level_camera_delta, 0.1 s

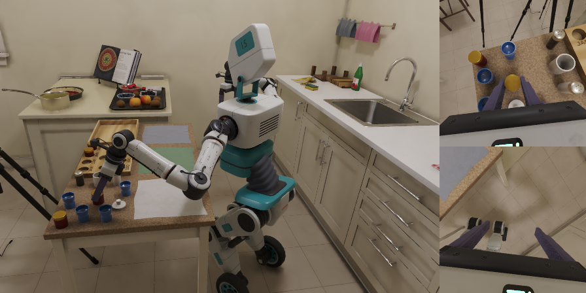R 80 604 1772, 0 100 0, 63 0 77, 128. L -434 685 956, -45 89 -3, -7 0 100, 42. Base. Camera 744, 2 44 90, 100 -4 0

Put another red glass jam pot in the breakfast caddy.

R500500500 L500473501500500500496 B500500500
